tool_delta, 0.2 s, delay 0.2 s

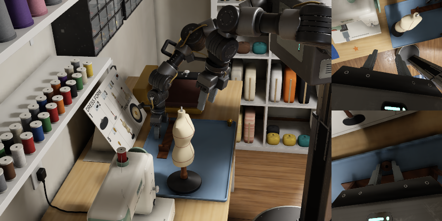R -95 1146 1790, -7 100 1, 20 0 98, 28. L 93 693 1258, -21 97 15, 60 0 80, 50. Base. Camera 1167, -2 50 87, 100 5 0

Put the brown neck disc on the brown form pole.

R483465421501499483472 L500500500 B500500500
